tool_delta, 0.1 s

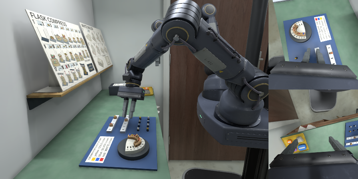R 149 109 1000, 0 100 0, -23 0 -97, 110. L -43 280 598, -21 87 -45, -91 0 42, 20. Camera 368, -1 27 96, 100 5 0

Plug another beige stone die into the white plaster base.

R500500500500500500500 L457531488514501476500
